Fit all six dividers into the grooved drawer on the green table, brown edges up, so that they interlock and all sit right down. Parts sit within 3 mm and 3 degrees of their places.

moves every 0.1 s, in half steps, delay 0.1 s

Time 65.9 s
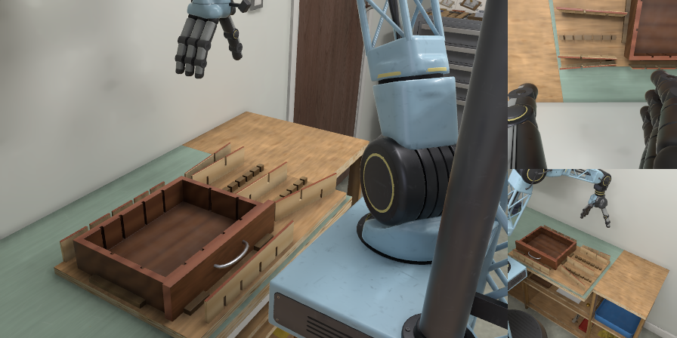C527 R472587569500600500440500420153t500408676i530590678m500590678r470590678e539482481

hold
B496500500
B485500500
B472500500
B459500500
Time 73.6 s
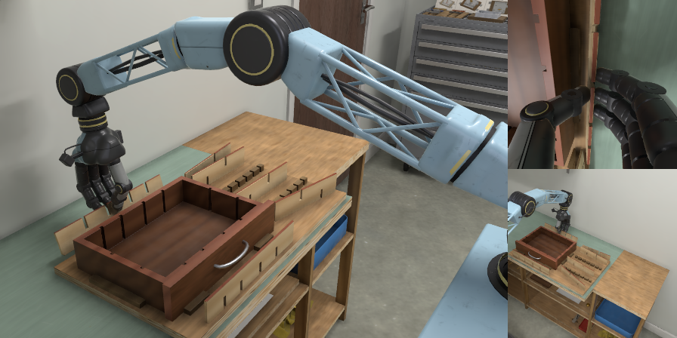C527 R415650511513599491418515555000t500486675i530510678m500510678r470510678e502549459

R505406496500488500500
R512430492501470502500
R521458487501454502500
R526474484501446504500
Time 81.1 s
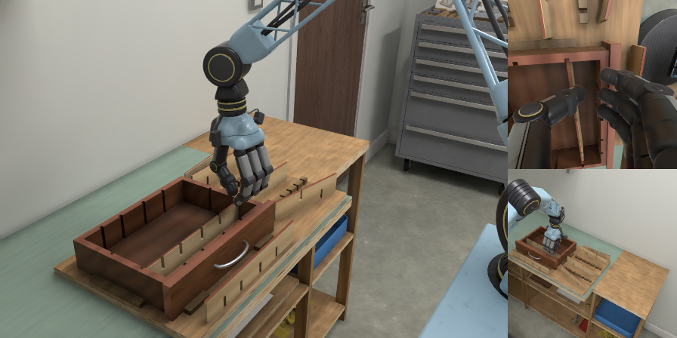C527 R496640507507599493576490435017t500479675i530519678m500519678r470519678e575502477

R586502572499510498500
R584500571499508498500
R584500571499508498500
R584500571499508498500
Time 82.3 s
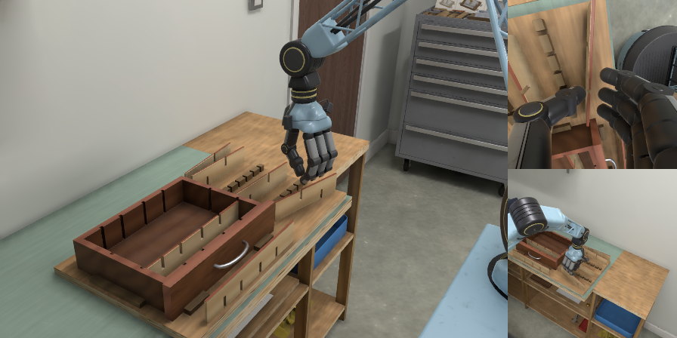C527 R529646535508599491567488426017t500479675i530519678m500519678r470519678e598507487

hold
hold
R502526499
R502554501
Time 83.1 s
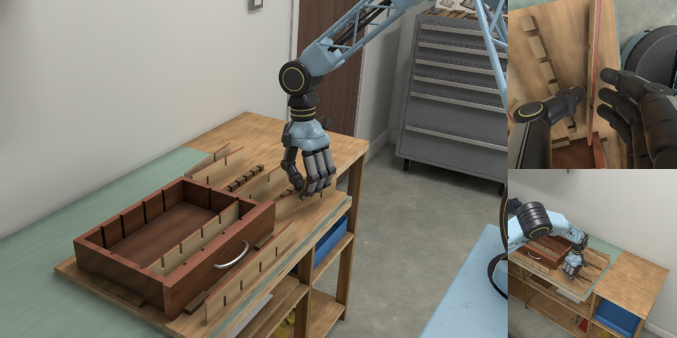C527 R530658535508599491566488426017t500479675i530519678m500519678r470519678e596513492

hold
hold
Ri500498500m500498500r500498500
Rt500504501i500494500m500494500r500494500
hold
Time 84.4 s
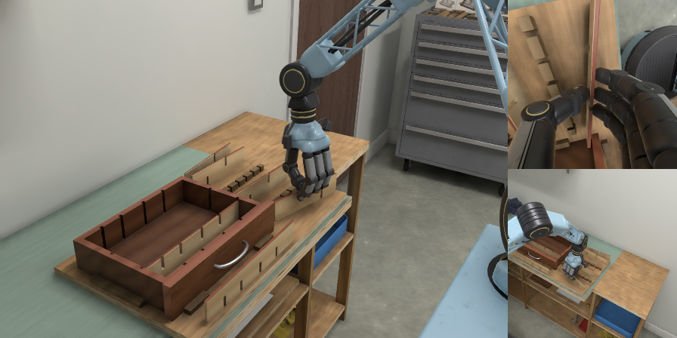C527 R530658535508599491566488426001t500486676i530510678m500510678r470510678e596513492

R500470500t500520490i500489495m500489495r500489495
R498442499t500519491
R489416491502504499500m500489496
R476408482499510498500
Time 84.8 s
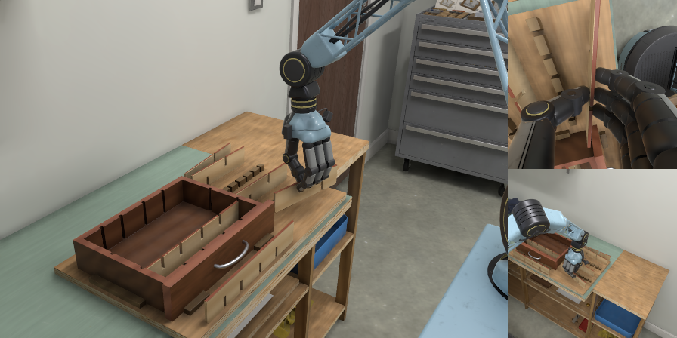C527 R528644534508599492565489425000t500486676i530510678m500510678r470509678e597507487

R452422464499522498500
R431446450499532498500
R417470439499536498500
R412486436499536498500
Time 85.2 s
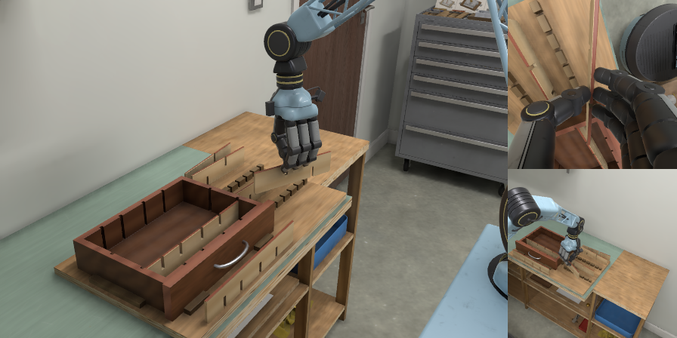C527 R515634525507599490548488413000t500486676i530510678m500510678r470509678e590500478

R412496436500536500500
R412500434500536500500
R412500434499536498500
R412500434499536498500
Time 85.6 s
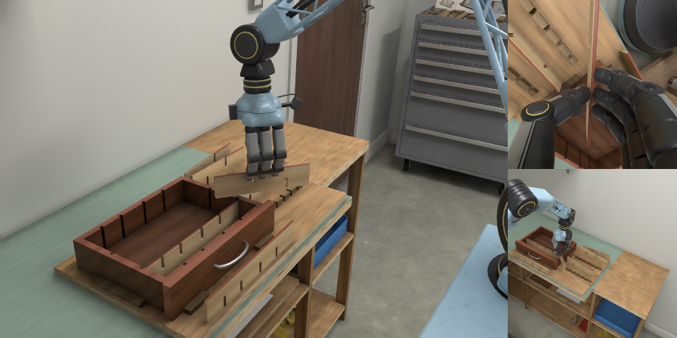C527 R493634509505599488519488403000t500486676i530510678m500510678r470509678e577499475

R412500434500536500500
R414498436500536500500
R414498436500536500500
R412500434500536500500
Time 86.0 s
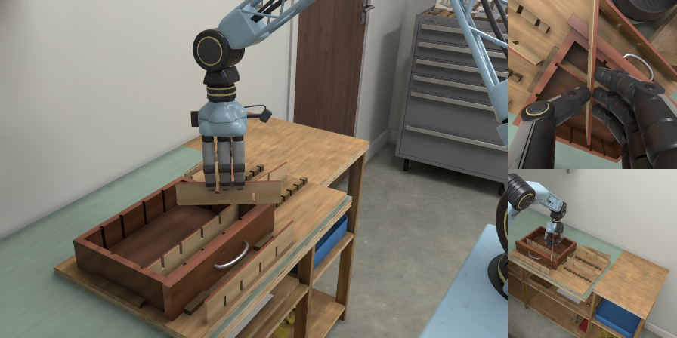C527 R477634496503599488495488401000t500486676i530510678m500510678r470509678e563499470

R412500434500536500500
R412500434500536500500
R412500436500536500500
R414500436500536500500
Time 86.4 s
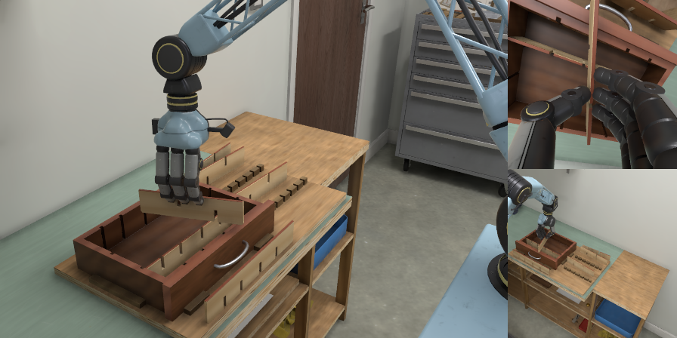C527 R455634480500599487464488407000t500486676i530510678m500510678r470509678e550501464

R417500439500534500500
R422504442500532500500
R441514457500524500500
R462520472500514500500
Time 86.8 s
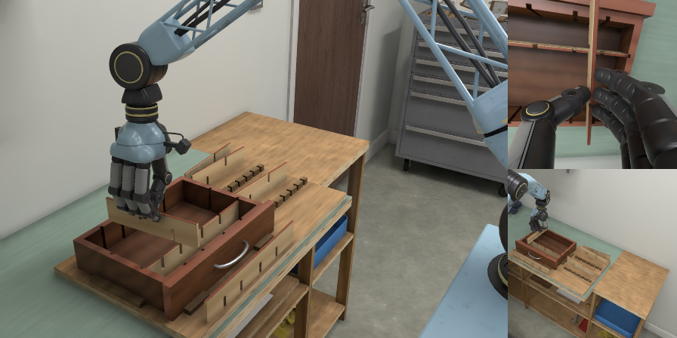C527 R440636469499599487446489417000t500486676i530510678m500510678r470509678e538505458

R483514486
hold
R500500500501500502500
hold
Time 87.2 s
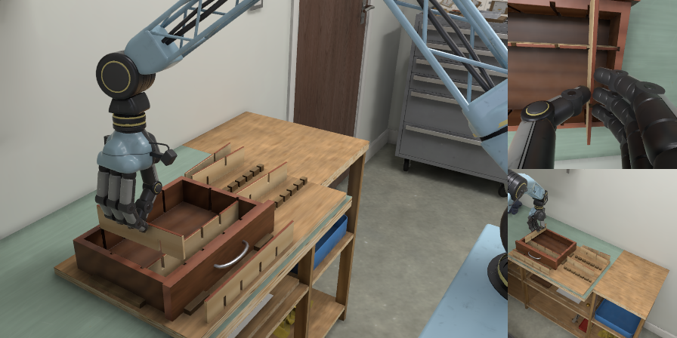C527 R439637468498599487445488418000t500486676i530510678m500510678r470509678e536506457

R501498502
R501490502
R501486502501500498500
R500490500
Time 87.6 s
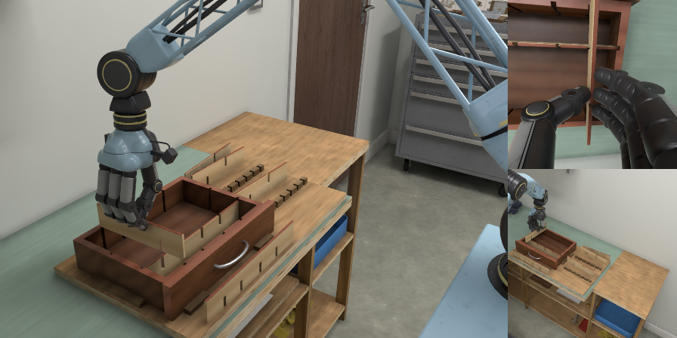C527 R439636468499599488444489418000t500486676i530510678m500510678r470509678e536505457

hold
hold
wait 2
R500500500
R500502500i500489496m500488495
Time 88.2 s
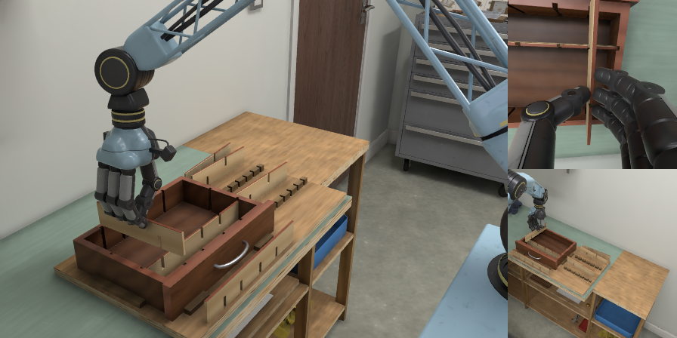C527 R439636468499599488444490418000t500486676i530510678m500510678r470509678e536505457

R500510500
R500516500
R499518502499500498500
R497516503
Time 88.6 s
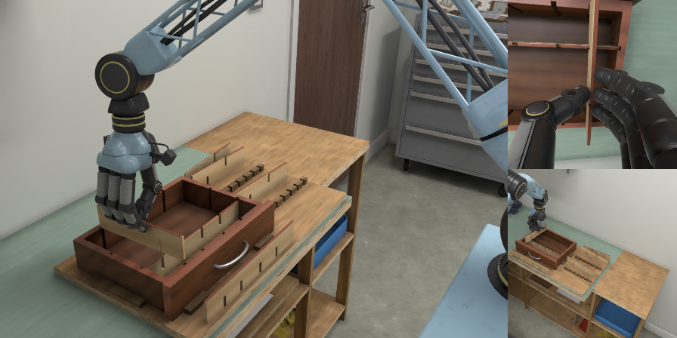C527 R438639468499599488444490418000t500486676i530510678m500509678r470509678e534507458

R500516500503500503500
R505514496505500509500
R505508496504500507500
hold
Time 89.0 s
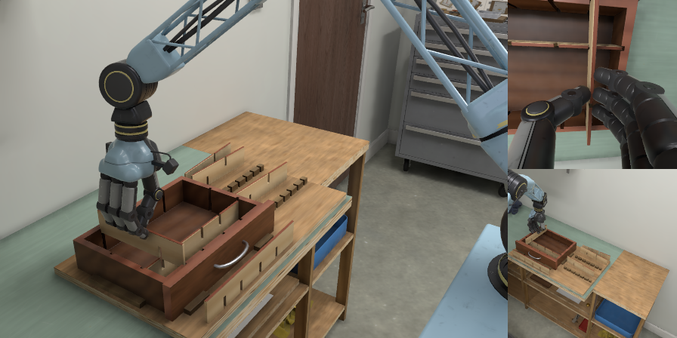C527 R439642468496599490445490417000t500486676i530509678m500509678r470509678e535506457

hold
hold
hold
hold
R500512500
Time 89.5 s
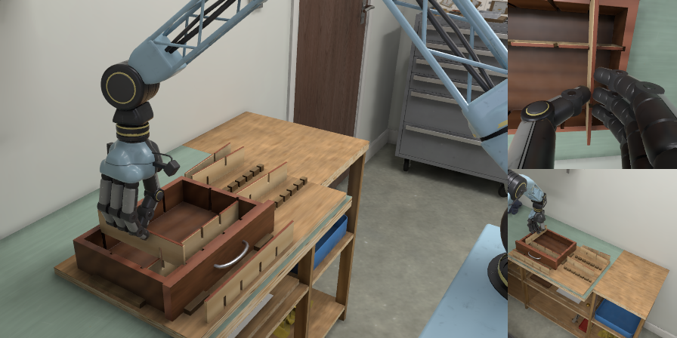C527 R439642468496599490445490417000t500486676i530510678m500509678r470509678e535506457

R502526499501500502500
R502536499
R502536499
R500536500
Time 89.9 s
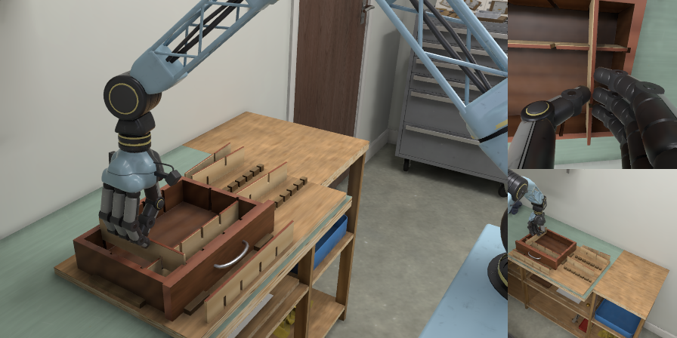C527 R439648468495599491445489417000t500486676i530509678m500509678r470509678e533509458

R500534500
R500526500
R502518499
hold
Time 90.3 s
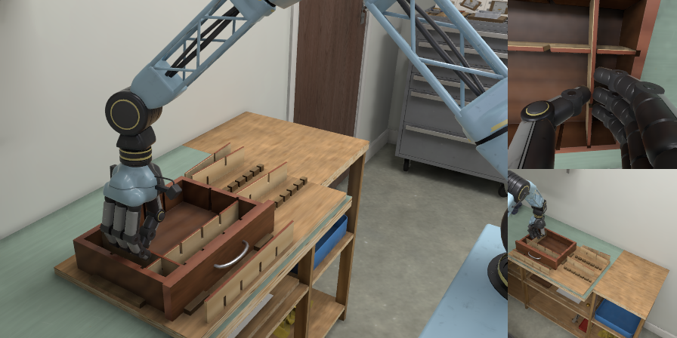C527 R439654468495599491445489417000t500486676i530509678m500509678r470509678e530512460

R501504502
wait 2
R500502500t500509496i500494498m500494497r500495498
Rt500501500i500499500m500499500r500499500
R500500500t500499500i500501500m500501500r500501500
hold
R501500502t500500499i500501500m500501500r500501500
R501492502t500499500i500501500m500501500r500501500
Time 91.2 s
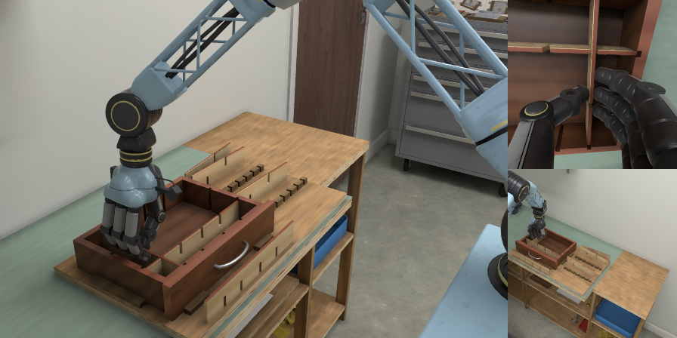C527 R439654468495599491445489417005t500484676i530511679m500511679r470511679e530512459

R500468500500502500500t500495499i500505499m500505499r500505499
R505444503500506500500t500493499i500509499m500509499r500509499
R519440523500518500500t500495500i500507500m500507500r500507500
R536452544500530500500t500498500i500504500m500504500r500504500
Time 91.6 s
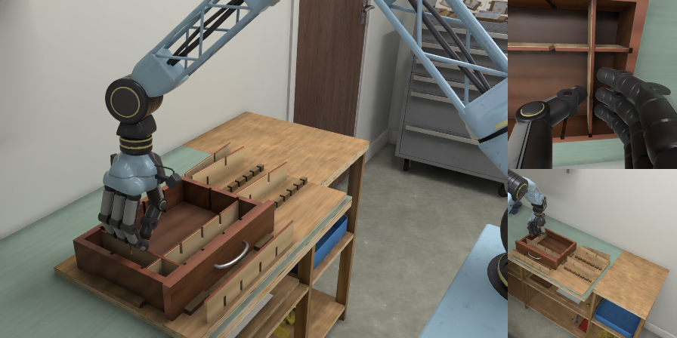C527 R442643471494599491437489423017t500479675i530519678m500519678r470519678e535506457

R546472557500536500500
R552486564500538500500
R553496566500536500500
R554500569500536500500
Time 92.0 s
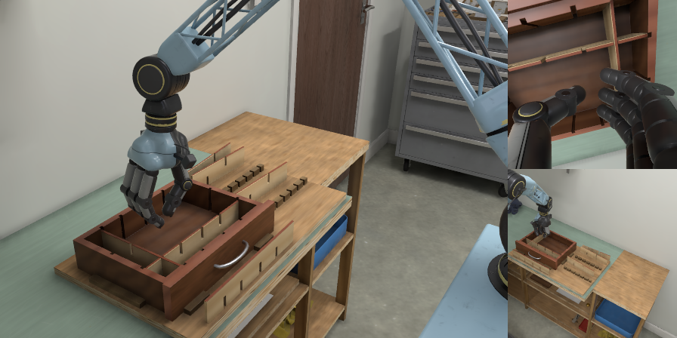C527 R451641484492599493420489441017t500478676i530519678m500519678r470519678e543501457

R553500566500536500500
R553500568500536500500
R553500566500536500500
R553500568500536500500
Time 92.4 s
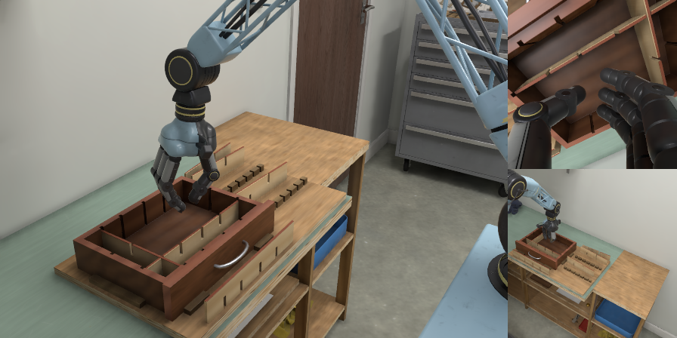C527 R463641498490599495407489465017t500479676i530519678m500519678r470519678e549499459

R553500566500536500500
R553500568500536500500
R553500568500536500500
R553500566502536499500
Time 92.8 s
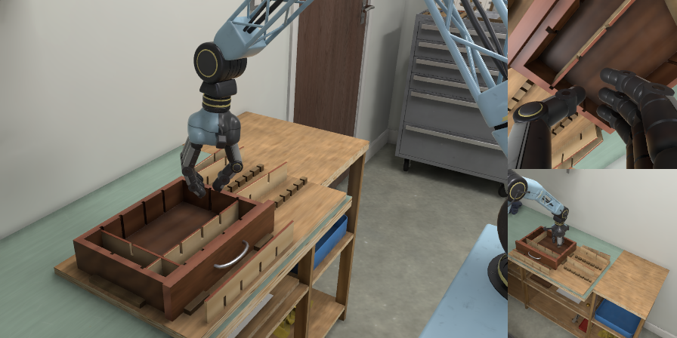C527 R475641513488599498401488491017t500479676i530519678m500519678r470519678e554498461

R553500566502538499500
R553498566500536500500
R553498568500536500500
R555500567502536499500
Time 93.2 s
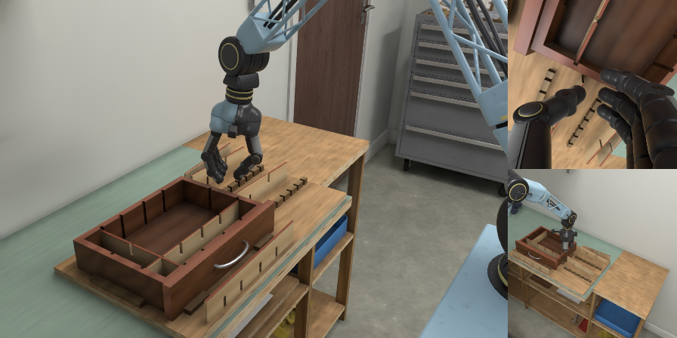C527 R486641528488599501403488519017t500479676i530519678m500519678r470519678e557498464

R553502566502536499500
R553502566500536500500
R553506566500536500500
R550512562502536499500
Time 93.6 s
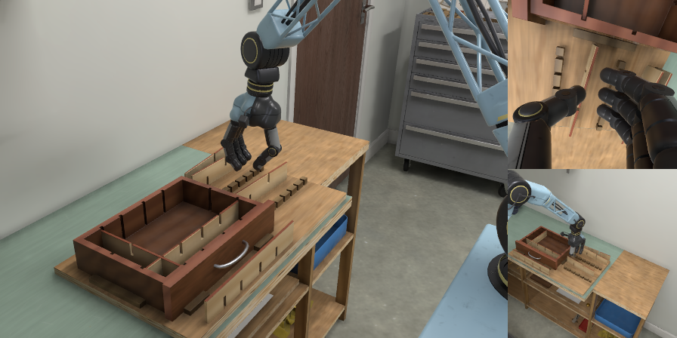C527 R498641543489599505412488545017t500479676i530519678m500519678r470519678e559499467

R537524547502530499500
R524528532502522499500
R511520516502512499500
R503506503
